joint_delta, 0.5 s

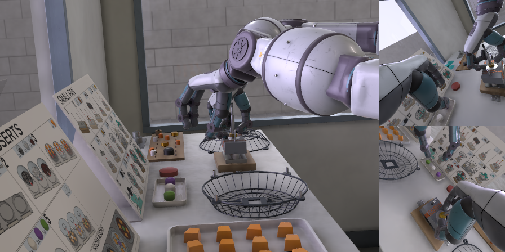R joints 129 50 -93 122 72 -66 47, 666 -80 80, -13 -3 -99, 86 49 -13, 14, tips 24 34 133, 26 82 135, 9 54 90. L joints 116 59 -76 120 66 -43 26, 744 97 147, 25 -24 -94, -69 64 -35, 40, tips 22 -28 153, 30 -88 154, 6 -88 154. Torso joints 278. Base. Camera 707 1263 386, 5 -98 -20, -100 -4 -5

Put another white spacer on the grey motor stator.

R520500520498532478491501t500500500i500500500m500500503 L500501500501500500500499t500500500i500501500m500501500 B500500500
